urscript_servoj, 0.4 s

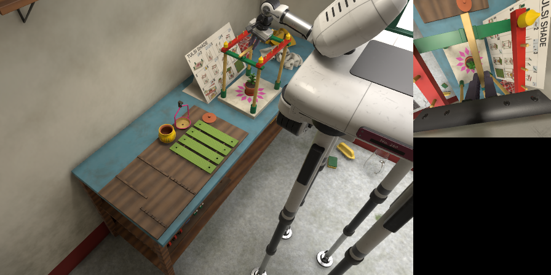R joints 98 97 -76 95 -82 87 -87, 637 -399 353, 28 -1 -96, 96 -6 28, 11. Torso joints 687. Base. Camera 53 775 1189, 38 -52 -76, -81 -59 -1
servoj([1.7048, 1.6911, -1.3213, 1.6633, -1.4364, 1.5253, -1.5238])
rq_move(229)
set_torso([0.687])
set_base([0.000, 0.000, 0.0000])

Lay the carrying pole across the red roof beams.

servoj([1.6801, 1.7085, -1.3453, 1.6394, -1.4326, 1.5593, -1.5243])
rq_move(255)
set_base([0.000, 0.000, -0.0001])
